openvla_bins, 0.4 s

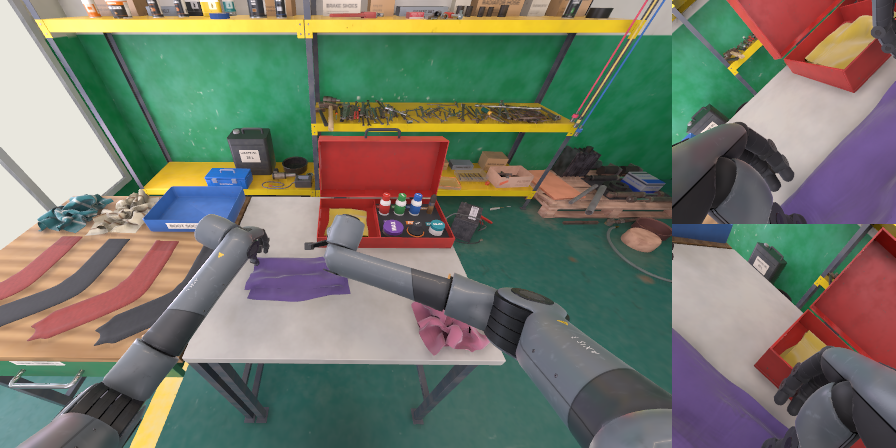R -3 92 777, 1 74 68, -10 -67 73, 34, tips 17 22 124, 26 72 125, 6 72 125, -13 41 67. L -236 96 773, -1 74 67, -18 66 -73, 34, tips 17 -22 124, 26 -72 125, 6 -72 125, -13 -40 66. Base. Head 0 42. Camera 1461, 0 -74 -67

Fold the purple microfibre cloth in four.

129 121 111 127 100 104 89 128 128 128 128 128 128 128 128 128 128 128 128 128 122 111 129 154 152 90 128 128 128 128 128 128 128 128 128 128 128 128 128 128 128 128 128
